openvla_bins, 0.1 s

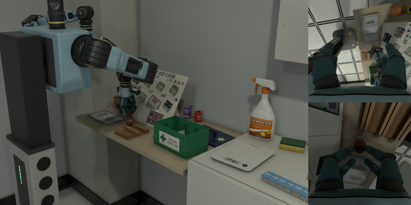R -144 42 1791, 1 94 33, -54 29 -79, 20, tips 19 -18 131, 19 19 131, -19 19 131, -19 -18 131. L -338 -233 1756, 0 95 31, 84 -17 52, 112, tips 19 66 131, 19 -66 131, -19 -66 131, -19 66 131. Base. Camera 669, 0 -95 -31

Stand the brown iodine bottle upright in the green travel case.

128 128 128 128 128 128 9 128 123 128 128 134 127 128 130 128 128 127 128 128 128 128 128 128 128 255 128 128 128 128 128 128 128 128 128 128 128 128 128 128 128
